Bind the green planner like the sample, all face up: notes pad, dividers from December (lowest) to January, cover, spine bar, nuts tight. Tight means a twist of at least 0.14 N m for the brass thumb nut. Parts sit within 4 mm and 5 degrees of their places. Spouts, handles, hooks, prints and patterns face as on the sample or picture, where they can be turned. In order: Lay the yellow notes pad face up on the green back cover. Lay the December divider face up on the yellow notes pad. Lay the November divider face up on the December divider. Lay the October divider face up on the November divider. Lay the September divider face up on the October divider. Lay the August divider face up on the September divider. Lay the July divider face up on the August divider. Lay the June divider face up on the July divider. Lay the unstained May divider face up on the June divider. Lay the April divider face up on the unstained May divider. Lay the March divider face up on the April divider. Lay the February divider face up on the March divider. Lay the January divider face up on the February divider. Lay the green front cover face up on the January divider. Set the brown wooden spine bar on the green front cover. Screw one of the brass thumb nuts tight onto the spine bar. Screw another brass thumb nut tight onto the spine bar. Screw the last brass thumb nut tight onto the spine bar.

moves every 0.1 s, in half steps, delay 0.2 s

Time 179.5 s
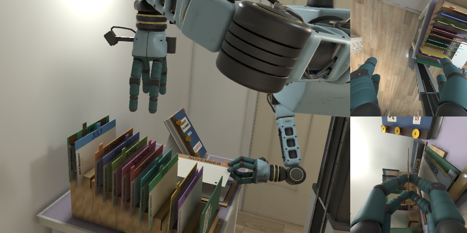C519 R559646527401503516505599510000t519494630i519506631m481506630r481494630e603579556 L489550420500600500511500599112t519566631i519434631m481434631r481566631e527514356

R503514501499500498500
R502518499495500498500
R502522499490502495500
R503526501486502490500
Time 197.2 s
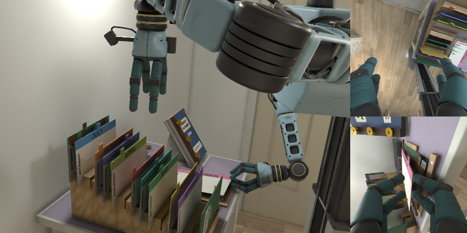C519 R563654526405528516527596494014t518485631i519515631m481515631r481486631e604577559 L489550420500600500511500599112t519566631i519434631m481434631r481566631e527514356

R505412490525474517500
R493410492530472519500e485466550
R484420491531470521500
R481430488531470521500
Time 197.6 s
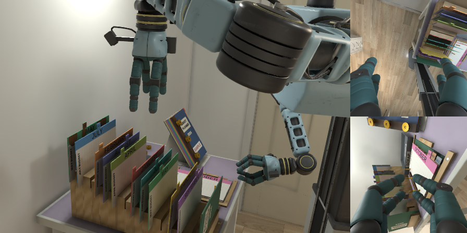C519 R567643523403521509522597506013t518485631i519515631m481515631r481486631e606573565 L489550420500600500511500599112t519566631i519434631m481434631r481566631e527514356

R476440487531468521500
R476446485531468521500
R476448485531468523500
R476448487531470523500
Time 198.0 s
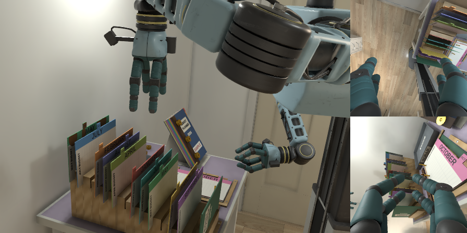C519 R563630521401510494508596526013t518485631i519514631m481515631r481486631e603567572 L489550420500600500511500599112t519566631i519434631m481434631r481566631e527514357

R476448487531470521500
R476448487531470521500
R476448485531468521500
R476448485531468521500
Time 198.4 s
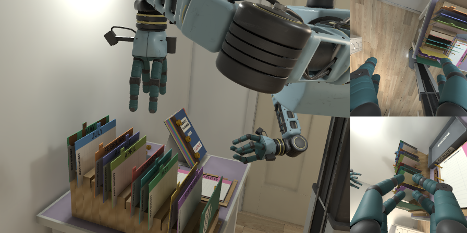C519 R559621518403501477491590543013t518485631i519514631m481515631r481486631e600562577 L489550420500600500511500599112t519566631i519434631m481434631r481566631e527514357

R474448486530470519500
R474452486530470519500
R475458483530470519500
R474468481531470521500
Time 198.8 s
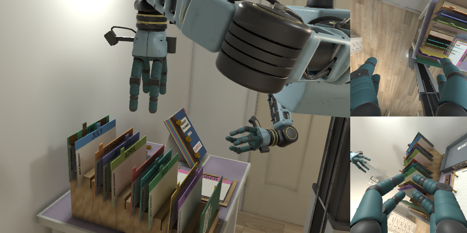C519 R554612515409496459471578555013t518485631i519514631m481515631r481486631e597554583 L489550420500600500511500599112t519566631i519434631m481434631r481566631e527514356

R474478479531470521500
R471490476530470519500
R470498474532470519500
R469504473532470519500
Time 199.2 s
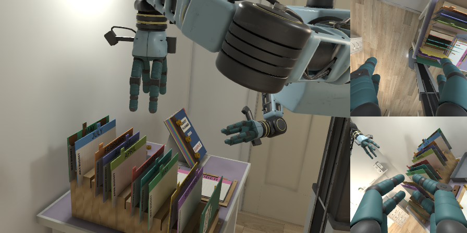C519 R550606512418495443453563562013t518485631i519514631m481515631r481486631e594546587 L489550420500600500511500599112t519566631i519434631m481434631r481566631e527514356

R471506472532468519500
R471506472530468519500
R471506472530470519500
R469504471532470519500
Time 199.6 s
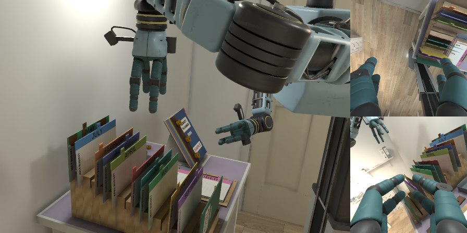C519 R544606507430498428435545562013t518485631i519514631m481515631r481486631e592544588 L489550420500600500511500599112t519566631i519434631m481434631r481566631e527514356

R469504471532470519500
R469504471532470519500
R469506471532470519500
R471508472529472517500
